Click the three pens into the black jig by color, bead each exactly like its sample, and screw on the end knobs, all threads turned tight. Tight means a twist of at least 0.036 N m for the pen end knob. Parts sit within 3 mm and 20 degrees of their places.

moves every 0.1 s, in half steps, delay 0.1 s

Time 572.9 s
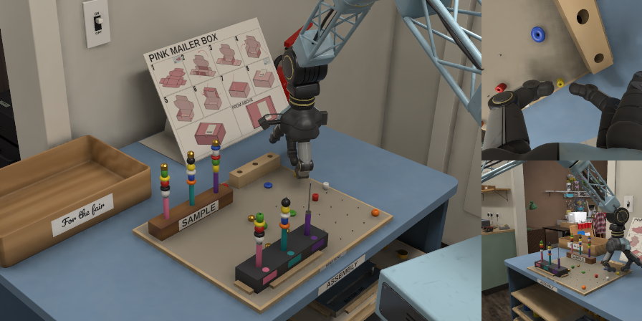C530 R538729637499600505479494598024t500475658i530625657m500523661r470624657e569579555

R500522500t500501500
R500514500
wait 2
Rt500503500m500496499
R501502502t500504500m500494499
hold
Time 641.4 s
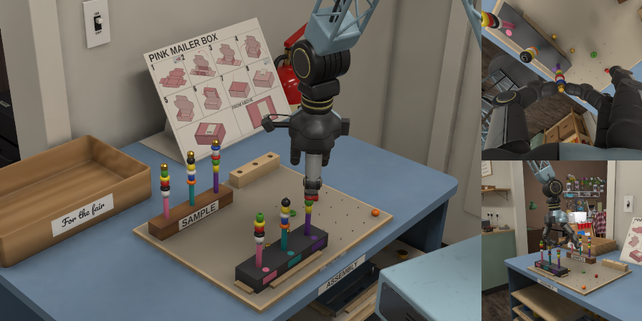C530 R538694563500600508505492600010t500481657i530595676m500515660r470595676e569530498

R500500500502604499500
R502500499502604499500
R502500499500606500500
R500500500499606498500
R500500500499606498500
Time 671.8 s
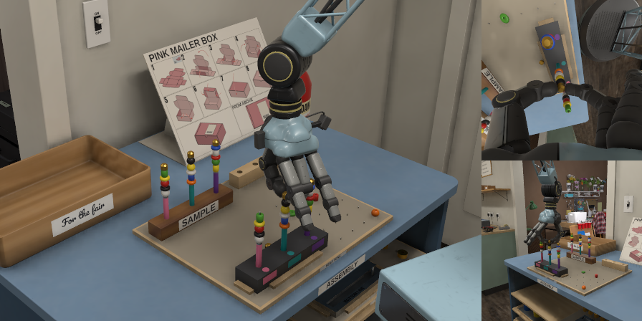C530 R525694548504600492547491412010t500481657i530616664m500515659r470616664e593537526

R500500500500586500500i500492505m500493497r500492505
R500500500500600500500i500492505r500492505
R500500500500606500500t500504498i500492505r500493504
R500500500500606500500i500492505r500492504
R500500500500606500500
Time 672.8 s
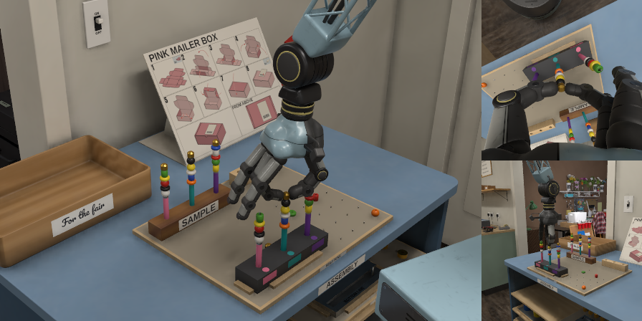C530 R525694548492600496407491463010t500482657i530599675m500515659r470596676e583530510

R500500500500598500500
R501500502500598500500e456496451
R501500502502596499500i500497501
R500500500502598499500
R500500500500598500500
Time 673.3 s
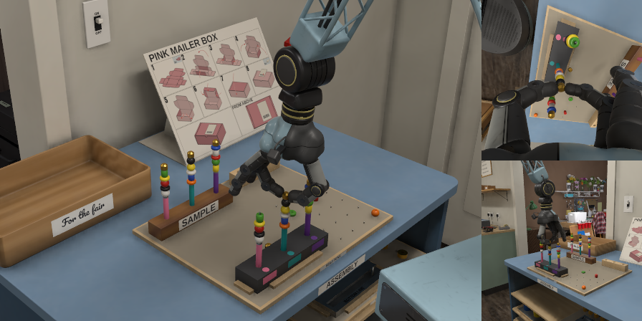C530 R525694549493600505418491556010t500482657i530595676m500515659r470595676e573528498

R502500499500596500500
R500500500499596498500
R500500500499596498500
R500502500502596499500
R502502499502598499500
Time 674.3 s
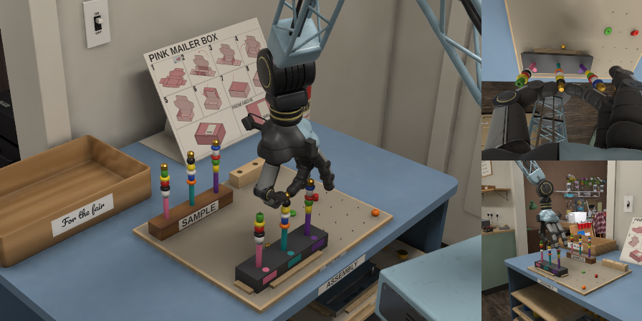C530 R526694548506600505574492567010t500482657i530594676m500515659r470595676e549535476

R500502500500606500500
R500500500502606499500
R500500500500606500500
R499500498500598500500
R500500500500582500500
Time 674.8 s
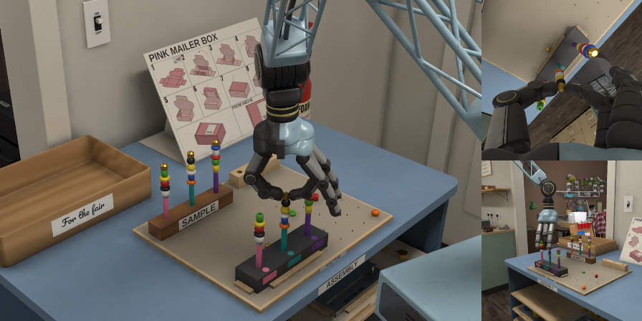C530 R526694548508600498597492478010t500482657i530594676m500515659r470595676e536544468

R501500502500556500500
R501500502500528500500
hold
hold
hold
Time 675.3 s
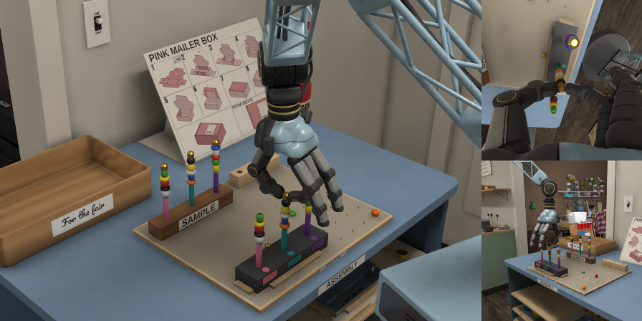C530 R526694548507600496584492446010t500482657i530594676m500515659r470595676e531548465

Rt500502499m500496498
R500498500t500501500m500499500
Rt500499500m500501500
R500498500500496500500
R502494499500474500500t500499500m500501500
R502490499500448500500t500498500
R502488499500422500500t500495499m500504499
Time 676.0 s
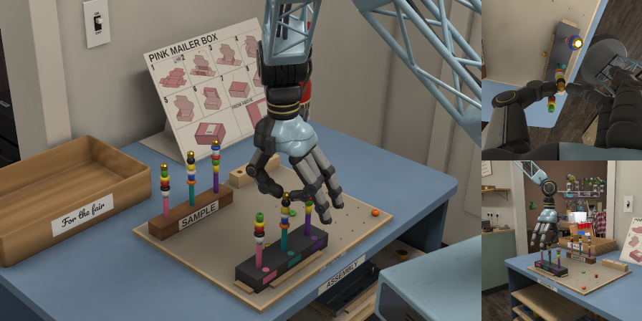C530 R526694548507600497590492457013t500480658i530594676m500517660r470595676e532547466

R501488502500404500500e539466512
R501492502500394500500t500497500i500514493m500504500r500513493
R500496500500394500500i500520489r500517491
R502500499500394500500t500500501i500522487r500521487
R501500502500394500500i500516489r500516489
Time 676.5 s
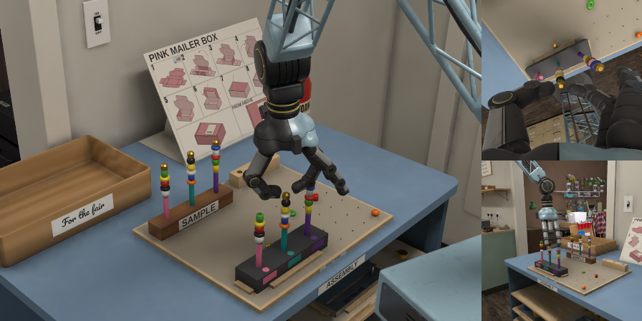C530 R526692548508600503590492543021t500476657i530609669m500521660r470608670e543538470

R500500500500396500500i500511491r500512490
R500498500500400500500i500507494r500509493
R500498500500402500500i500505496
R501498502501404502500
R501500502500404500500r500501499
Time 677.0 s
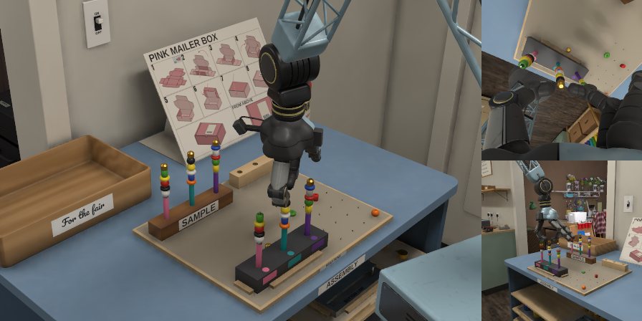C530 R525691549502600508520491598022t500476658i530624657m500521660r470624657e556531479

R500500500500404500500
R500500500498406501500
R500498500498408501500
R501498502498408501500
R500500500500408500500
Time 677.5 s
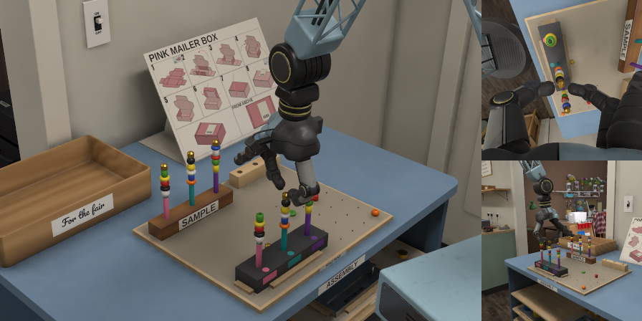C530 R525691549495600507439492579022t500476658i530625657m500521660r470625657e568528490

R500500500500408500500
R500498500498406501500e535500538
R500498500498406501500
R500500500498404501500
R500500500498404501500
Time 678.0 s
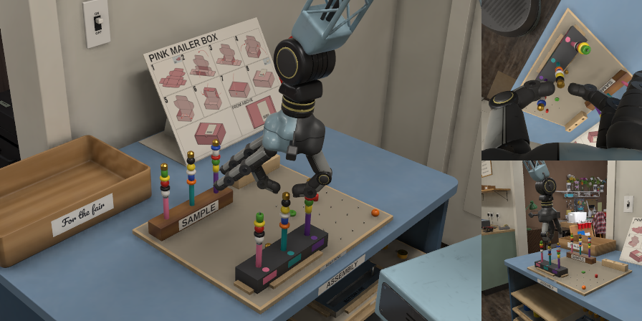C530 R525691549492600501401492515022t500476658i530625657m500521660r470625657e577527500

R500500500498404501500
R500500500500402500500
R500500500500400500500
R500500500498396501500
R502500499498394501500
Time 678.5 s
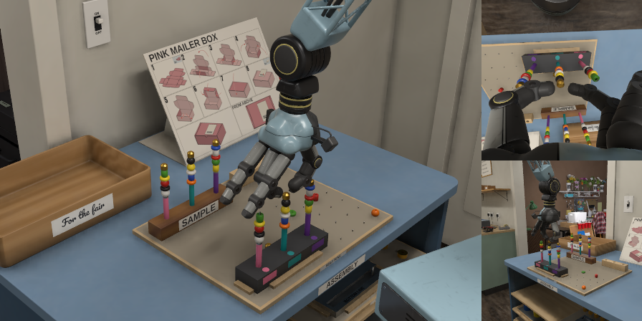C530 R525691548495600494433492427022t500476658i530625657m500521660r470625657e585529510

R502502499498394501500
R500502500500396500500e513514532
R500508500500396500500
R500512500500402500500
R500514500500418500500
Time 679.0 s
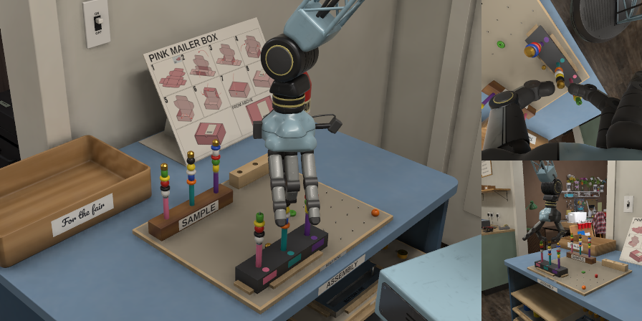C530 R525692548502600492521492403022t500476658i530625657m500521660r470625657e590533520

R503512501500444500500
R500506500500474500500
hold
R500500500500500500500
hold
hold
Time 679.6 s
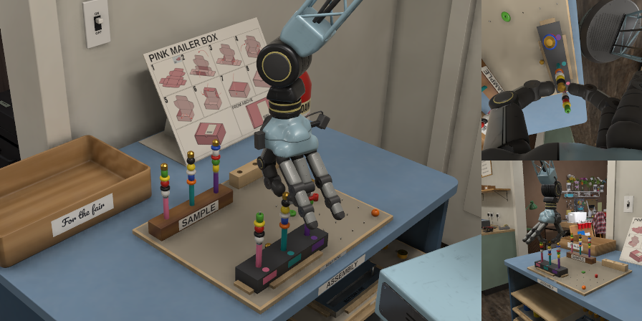C530 R525694549505600493553491415022t500476658i530625657m500521660r470625657e591536525

R502500499t500503500m500497500
Rt500505500m500496500
Rt500505500m500496500
R499500498t500504500m500496500
Rt500504500m500496500
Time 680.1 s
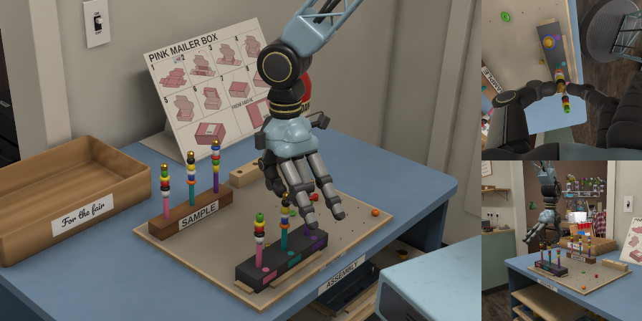C530 R526694548505600493553491415015t500480658i530625657m500518660r470625657e591536525

Rt500498500m500496500
Rt500500499m500499499
Rt500501498i500498502m500497498r500496503
Rt500504498i500494506m500495497r500493506
Rt500504498i500491508m500494497r500493506
R500500500500512500500t500505498i500492507m500494497r500492506
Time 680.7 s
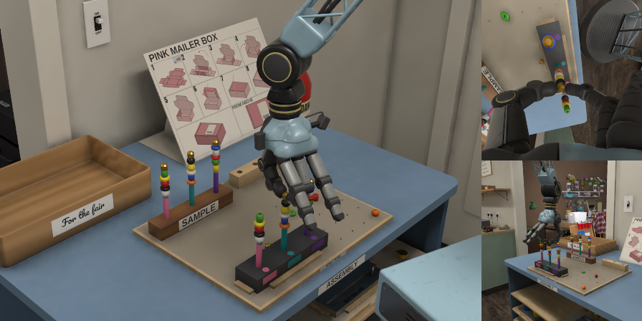C530 R525694548505600493553491415011t500480657i530621660m500515659r470620660e591536525

R501500502500536500500i500492506m500494497r500492506
R500498500500562500500i500492506r500492506
R498500501500586500500i500494504r500492505
R498500501500600500500i500498501m500493497r500492505
R500500500500606500500r500492505e476484461
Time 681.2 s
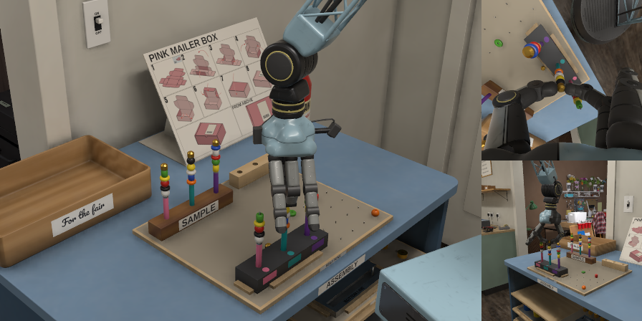C530 R525694548500600491505491401010t500481657i530608671m500515659r470609669e589535522

R500500500500606500500i500502499r500492505
R500500500502606499500r500492504
R501500502502606499500
R500500500500606500500
R500500500500604500500r500496501
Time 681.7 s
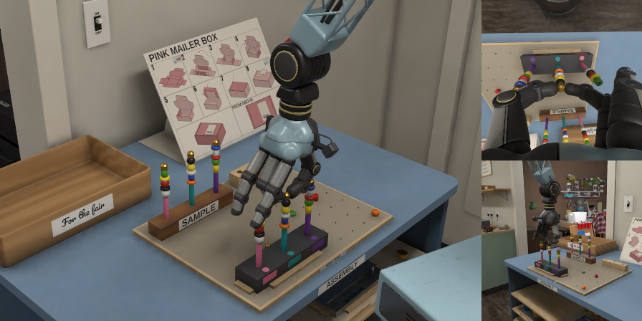C530 R525694548493600495421492439010t500481657i530606671m500514659r470598675e583531512

R500500500500602500500
R500500500500600500500
R500500500500598500500
R501500502500596500500
R500500500502596499500
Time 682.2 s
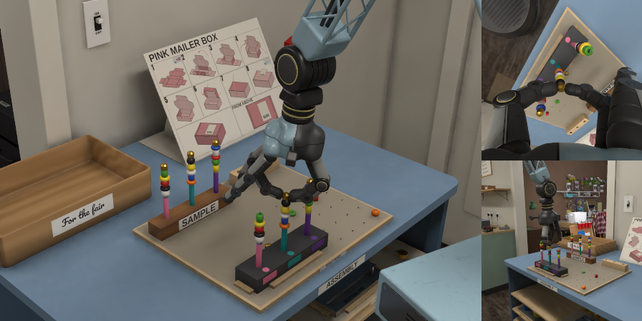C530 R525694549491600501402491516010t500481657i530607671m500514659r470594676e576529502

R500500500502596499500
R500500500500596500500
R502500499500596500500e449508451
R502500499499596498500
R499500498499598498500
